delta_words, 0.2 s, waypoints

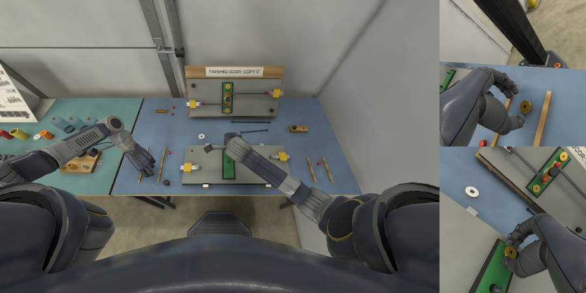R 40 630 348, -1 100 2, -4 -2 100, 17, tips 15 29 124, 24 59 126, 7 62 125, -10 43 56, -22 41 51. L -334 647 247, 0 100 0, -70 0 71, 37, tips 15 -21 124, 24 -73 125, 7 -73 125, -10 -40 66, -21 -39 60. Base. Head 0 60. Camera 692, 0 87 50, 100 0 0

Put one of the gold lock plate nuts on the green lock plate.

R right 0 cw 25 tipright 1 close 15t503511497i499495498m499495498r500499500l500500500 L right 0 close 1t500500500i500500500m500500501r500500500l501500500 B500500500 E500499
